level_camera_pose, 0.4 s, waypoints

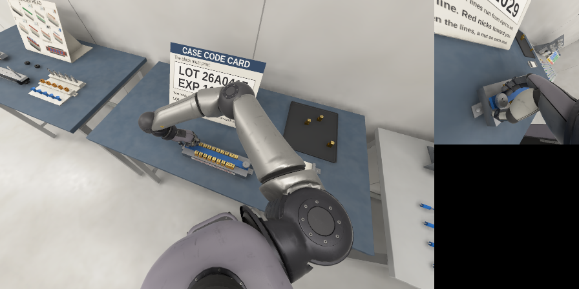R -122 586 335, 0 100 0, 99 0 11, 40, tips 11 13 104, 20 66 106, 5 65 105, -8 35 51. Base. Head -24 61. Camera 642, 0 87 49, 100 0 0
R470647334500600500599500511040t500500500i500500500m500500500r500500500 B500500500 E500500

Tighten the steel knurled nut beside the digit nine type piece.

R469647334500600500596500528039t501501500m501500500r500499503
